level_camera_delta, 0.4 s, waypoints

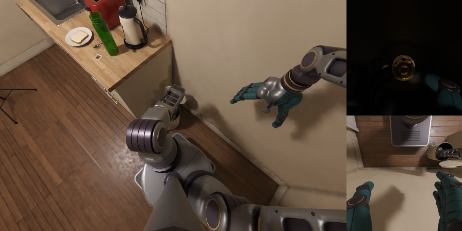R 435 665 290, 0 100 0, -73 0 68, 202, tips 0 -119 232, 37 116 235, 0 116 235, -37 116 235. L -61 1609 574, -16 98 6, 34 0 94, 72, tips 0 51 232, 37 -49 235, 0 -50 235, -37 -45 234. Camera 1698, 0 93 36, 100 0 0

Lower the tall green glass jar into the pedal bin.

R500500500500500500500t500500500i500500500m500500500r500500500 L500492500500500500499t500500500i500500500m500501500r500496500
